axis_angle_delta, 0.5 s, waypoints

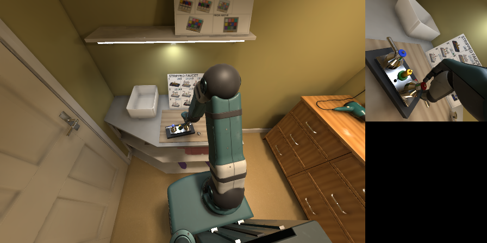R 548 12 110, 5 -16 -99, 97 23 1, 14, tips 15 27 125, 16 67 125, 6 43 74. Base. Head -12 52. Camera 14 157 821, 61 -13 -78, -21 -98 0

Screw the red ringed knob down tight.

position: -0.1 0.2 0.0; rotation: -0.60 -0.22 0.76 25.6; gripper: 1.3; thumb: -0.1 0.1 0.0; index: 0.0 -0.1 0.1; middle: 0.0 0.0 0.0
base: 0.0 0.0 0.0
